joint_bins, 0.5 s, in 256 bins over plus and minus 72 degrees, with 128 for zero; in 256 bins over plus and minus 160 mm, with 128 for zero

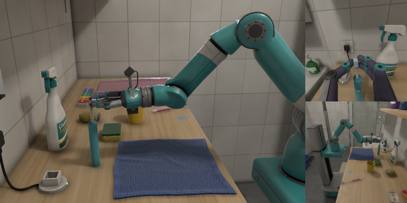R joints 17 32 108 -13 -60 125, 647 -89 199, 99 10 -5, 10 -100 0, 5, tips 0 -10 121, 10 9 123, -10 9 123. Torso joints 537. Camera 550 626 443, -8 -94 -32, -100 9 0

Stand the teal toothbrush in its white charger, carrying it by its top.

127 122 124 122 139 130 0 128 128 128 128 128 128 128 128 128 128
